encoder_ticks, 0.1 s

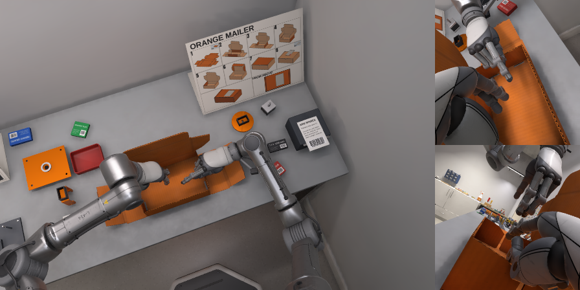R joints 19 23 -5 86 97 -86 -68, 553 -144 820, -9 60 -80, 10 80 59, 0, tips 27 86 102, 31 119 131, 6 44 69, -11 40 63. L joints 57 33 -59 111 67 -83 2, 548 21 931, -7 32 -95, -18 93 32, 99, tips 9 10 133, 25 -112 135, 7 -99 135, -11 -44 71. Torso joints 769. Base. Camera 241 -100 2099, 30 -11 -95, -34 -94 0
2267,2307,1988,3026,3151,1072,1279,0,27,86,102,31,119,131,6,44,69,-11,40,63,2698,2425,1375,3312,2813,1104,2076,99,9,10,133,25,-112,135,7,-99,135,-11,-44,71,769,0,0,2048

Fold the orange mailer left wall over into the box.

2272,2302,1987,3003,3155,1068,1271,0,26,81,106,31,119,132,6,43,69,-11,40,64,2640,2486,1421,3333,2850,1184,1962,97,9,10,133,25,-112,135,7,-94,135,-11,-44,71,768,0,0,2048
